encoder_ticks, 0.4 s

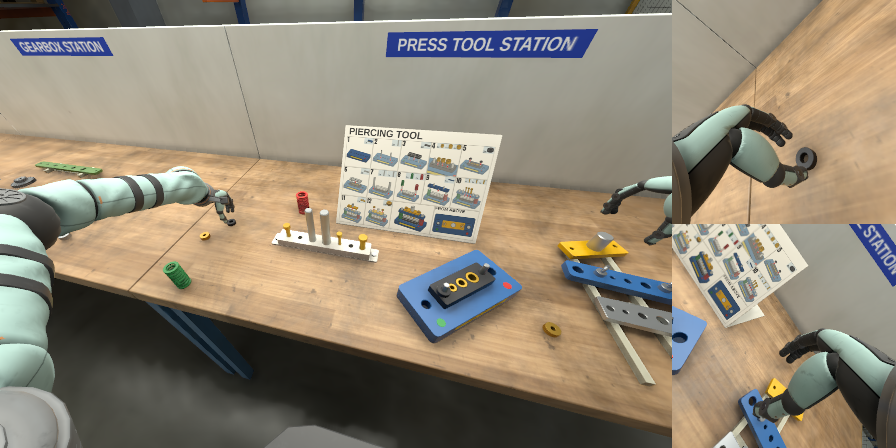R joints 67 87 -46 89 114 -74 26, 562 -402 221, 0 0 -100, 97 26 0, 64, tips 13 1 104, 20 78 105, 6 78 105. L joints 78 77 -95 68 94 -37 46, 608 510 39, 0 0 -100, -95 -30 0, 38, tips 13 -14 105, 20 -65 106, 6 -64 105. Torso joints 247. Base. Camera 142 21 518, 71 20 -68, 24 -97 -3
2811,3034,1520,3059,3341,1205,2345,64,13,1,104,20,78,105,6,78,105,2938,2921,968,2817,3116,1629,2574,38,13,-14,105,20,-65,106,6,-64,105,247,0,0,2048

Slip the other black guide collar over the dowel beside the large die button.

2811,3033,1520,3059,3341,1205,2345,64,13,1,104,20,78,105,6,78,105,2935,2913,964,2817,3098,1633,2589,38,13,-14,105,20,-65,106,5,-64,105,247,0,0,2048
